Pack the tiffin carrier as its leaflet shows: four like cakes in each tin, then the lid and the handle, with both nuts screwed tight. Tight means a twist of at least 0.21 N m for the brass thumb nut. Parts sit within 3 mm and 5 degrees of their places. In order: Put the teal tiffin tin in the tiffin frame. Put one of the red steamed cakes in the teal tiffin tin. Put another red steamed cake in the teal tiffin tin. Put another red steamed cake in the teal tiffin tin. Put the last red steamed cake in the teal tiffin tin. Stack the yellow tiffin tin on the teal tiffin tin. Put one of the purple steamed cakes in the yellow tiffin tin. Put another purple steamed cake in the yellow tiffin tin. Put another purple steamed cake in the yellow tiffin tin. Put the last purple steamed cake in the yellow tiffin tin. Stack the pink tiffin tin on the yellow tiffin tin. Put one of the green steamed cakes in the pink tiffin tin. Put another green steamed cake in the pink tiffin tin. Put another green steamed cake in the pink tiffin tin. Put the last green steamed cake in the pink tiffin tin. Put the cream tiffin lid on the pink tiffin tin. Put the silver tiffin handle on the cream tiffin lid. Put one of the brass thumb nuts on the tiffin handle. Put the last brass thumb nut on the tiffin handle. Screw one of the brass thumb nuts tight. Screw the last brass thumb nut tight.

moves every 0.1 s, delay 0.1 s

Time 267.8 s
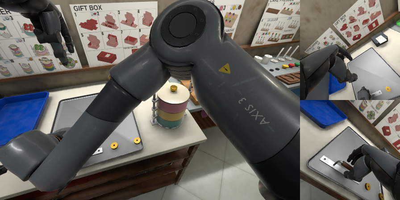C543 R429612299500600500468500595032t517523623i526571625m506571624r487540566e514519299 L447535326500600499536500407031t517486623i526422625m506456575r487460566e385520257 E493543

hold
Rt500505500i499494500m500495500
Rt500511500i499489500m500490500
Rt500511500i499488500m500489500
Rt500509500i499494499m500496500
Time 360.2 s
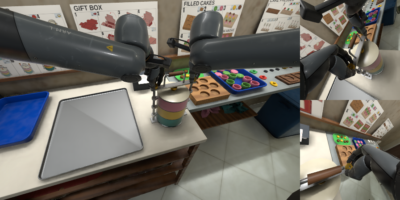C543 R543572359499600501554500584019t515529623i525565624m506564624r487542557e604512283 L504573346499600500454500411020t517472623i525436624m506436625r486458556e416504280 E493543

R501500500t503514496 L501499500t500490497m500505498
R501500500499500500500t503513497 Lt500489497
Rt502512497i500495499m500495498 Lt501486496i500504499m500506497
Rt501509498i500496499m500496499 Lt500488497m500506498
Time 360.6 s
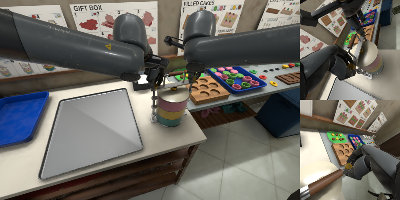C543 R542572359500600501561499579019t516528624i525565624m506564625r486543556e602512285 L504573346499600500452500412020t517472623i525436624m506436625r486457556e416504280 E493543

R500500500500498500500t500503499i500499499m500498499 Lt500496499i500502500m500502499
R500500500500495500500t500499500i500501500m500501500 L500499501499499500500t500501500i500499500m500499500
R500500500500485500500i500501500m500501500 L500499501499495500500t500501500i500498500m500499500
R500500500500474500500t500499500i500502500m500502500 L500499501500490500500t500501500i500497500m500498500
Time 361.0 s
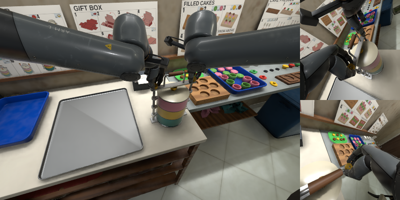C543 R542572359500600501558499581021t516527624i525566624m506564625r486543556e603512284 L504573346499600500453499412022t517473623i525436624m506435625r486457556e416504280 E493543

R500500499499462500500t500498500i500503500m500502500 L501500500500483500500t500502500i500497500m500497500e512491499
R500500499499453500500t500496500i500504500m500504500 L501500500500477500500m500497500
R501500499500450501500t500497500i500502500 L501500500500473501500t500502500
R501500499500450501500m500503500r500499504 L500501500500470501500t500501500i500499500m500497500r500502504
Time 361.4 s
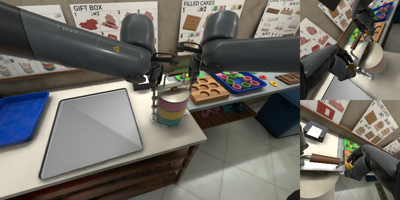C543 R542571359501600500498500600028t516524624i526570624m506568625r486543556e614519273 L504573346499600499481499402027t517476624i525433624m506432625r486457556e423500281 E493543

R501499500501454501500r500497506e508504486 L500501500500464500500i500498501m500498500r500503506e532489503
R500499500501460501500r500498508 L499500501500459500500r500502507
R500499500500466501500t501500500 L500500501500455501500r500501506e545494505
R500500500499469501500r500500504 L500500500500451501500r500500504
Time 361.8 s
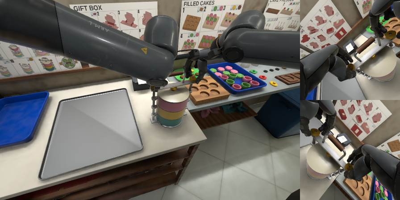C543 R543571359500600501443499582030t516523624i526570624m506570625r487540562e616520270 L504573347499600499528499404030t517476624i526431625m506430625r487460562e433498282 E493543

R500500500500473500500 L500500500500453501500
R500501500500478500500 L501500500500457501500r500499501e540508505
R499499500500483500500r500500501 L500501500499466500500r500500501
R500499499500489500500 L500500500499478500500r500500501
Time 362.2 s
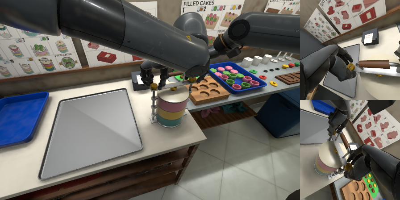C543 R542572359500600501415499553030t517523624i526570624m506570625r487540566e614520273 L504573347499600499583500445030t517477624i526430625m506430625r487460566e452499285 E493543

R500500499500495500500 L499500499500489500500
hold
hold
L500500500
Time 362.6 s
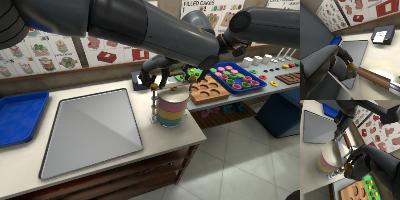C543 R543571359499600502410499544030t517523624i526570624m506570625r487540567e613520274 L504573347500600499593500464030t517477624i526430625m506430625r487460567e457501286 E493543

Rt500502500m500498500 Lt500498500i500503500m500502500
Rt500506500i500496500m500494500 Lt500495500i499506500m500505500
Lm500505500
Rt500505500i500496500m500496500 Lt500496500m500505500
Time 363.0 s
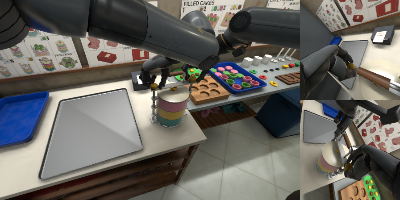C543 R543571359499600501410499544024t517526624i525568624m506567625r487540567e613520274 L504573347500600499593500463024t517474624i525434625m506433625r487460567e457501286 E493543

Rt500503499i500499500m500498499 Lt500496499i500503499m500502499
Rt501512496i500496499m500494497r500500498 Lt501488496i499507497m500506497r500500497
Rt502521493i499492497m500490495r500500497 L501500500500501500500t501483495i499510497m500508496
R500499500500509500500t502521493i499491497m500490496r500500497 L500499500500517500500i499509497r500500497
R499499500500519500500t501516496i500494499m500492498r500500497 L500499499500538500500t501483494i499510497m500509496r500500497e471487493
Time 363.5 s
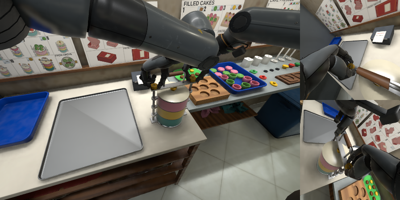C543 R543572358499600501411499546018t517529623i525565624m506564624r487540564e613520274 L504573347499600498592500460018t517470623i525437624m506435624r487460564e457501286 E493543

R499499500500525499500m500492497r500500497 L500499499500548500500t502484495r500500497
R499499500500527500500m500492497r500500497 L500499499500551500500i499509497m500508497r500500497
R499499501500531500500i499493498r500500497 L500499500500551499500r500500497e450499492
R499499501500536500500 L500499500500550499500
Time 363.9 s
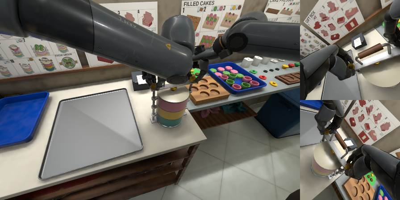C543 R543572359500600501434499575019t517529623i525565624m506564624r487540561e615521271 L504573347498600498543499410018t517470623i525437624m506435624r487460560e441497283 E493543

R499500501500542500500t502515495i500494498r500501497e497495503 L499498500500545499500t501485496i499508498r500499498
R499500501500547500500t502513496i500495498m500493497 L499498500501537499500
R500499501500550500500i500496499m500494498 L500499500501531499500
R500499501500552500500r500501499e478483526 L500499501500527500500t501486496i499507498m500506498r500499499e481509497
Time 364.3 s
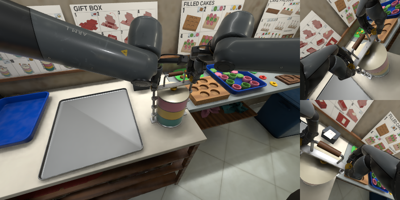C543 R542572359500600500493500600019t516529623i525565624m506564624r487541557e614519272 L504574346499600500482499402018t518471623i525437624m506435624r487459558e423500281 E493543

R500499501501549499500t502515496i500495499m500493498 L500499501500522500500t500487496
R500499501500542499500i500494498m500492497r500502499 L500499500500517499500t500488496i500506498m500504498r500499499
R501499501500529499500 L500499500500510499500r500499499
R500499500500513499500t503514496i500495499m500493497 L500499500500504500500t499489497
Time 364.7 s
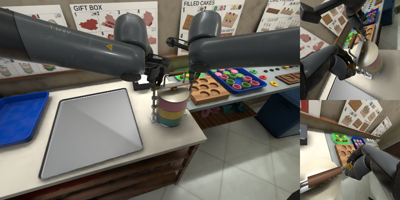C543 R542572359499600501556500583019t516529623i525564624m506564625r486543556e604512283 L504573346499600500453500412019t519471623i525437625m506436624r487458557e416504280 E493543

Lt498487496i499507498m500505498
Lt498484495i499509497m500506498
Rt504513497i500496499
R501499500500499500500t502506498i500498499m500497499 L500499501t499492498i500504499m500503499
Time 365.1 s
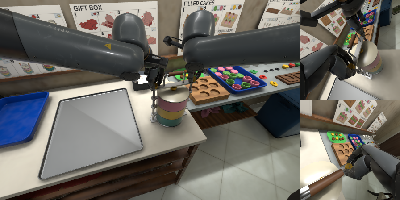C543 R542572359500600501561499579019t516529623i525565624m506564625r486543556e601511285 L504573346499600500452499412018t518471623i525437624m506436624r486457556e415504280 E493543

R501499500500497500500t499500500i500500499m500501500 L499499502t501500500i500499500m500500499
R501500500499489500500t499499500i500501500 L499499502500497500500t500501500m500499500
R501500500499479500500t499499500i500502500m500502500e514505486 L500499502500492500500t500501500i500498500m500498500
R501500499500467501500t500499500i500503501m500502500 L500500501500487500500t499501500i500497500m500497500
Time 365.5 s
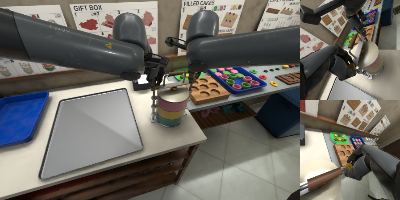C543 R543572359500600500551500586023t516526624i525566624m506566625r486543556e603512284 L504573347499600500455500411022t520473623i525435624m506435624r486457556e416504280 E493543

R500500499500457501500t500497500i500504500m500504500 L500500500500481500500t499501499m500497500e513491500
R501500499500451500500i500502500m500503500 L501500500500476500500t499501499i500498500
R501500499500449501500 L501500500500473500500
R501500499500453501500m500501500r500499503 L500500500500469500500e527490502
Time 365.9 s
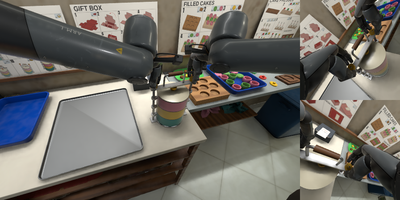C543 R542572359500600500480500598029t516524624i526569624m506569625r486543556e614519272 L504573347499600500489499401027t519475623i525432624m506432624r486457556e423501281 E493543

R500500500501459501500t501500500r500497506 L500500500500465501500i500498500r500501502
R500499500501466501500i500501500r500497506 L500500500499461501500t500500501e539492504
R500500500500470501500r500499506 L500500500499458500500
R500500500500473500500r500500505 L501500500500459501500m500499500r500501503
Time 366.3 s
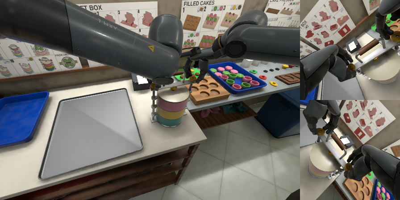C543 R543571359500600502436499577030t517524624i526569624m506570625r487540562e616521270 L504573347499600499538499408028t518476623i526431624m506432624r487458558e434497282 E493543

R500500500500477500500 L500501500500461501500t499500500r500501505e540502505
R500499500500483500500 L500501500500469501500m500499501r500501506
R499500499500489500500 L500500499500479500500t499501500r500501505
R499500499500495500500 L500500499500489500500
